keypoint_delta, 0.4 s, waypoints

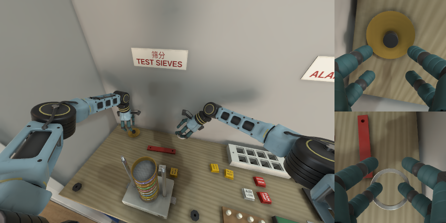R 74 474 431, -59 79 16, 26 0 96, 27, tips 19 -22 131, 19 22 131, -19 18 130, -19 -18 131. L -251 531 526, 0 100 0, 1 0 -100, 41, tips 18 28 131, 19 -29 131, -19 -28 131, -19 29 131. Base. Camera 601, 0 61 79, 100 0 0

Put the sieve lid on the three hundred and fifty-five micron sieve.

R482456480505501462485501474t500500500i500500500m500522504r500477502 L500500500500500504500500495t500501500i500500500m500500500r500500500 B500500500
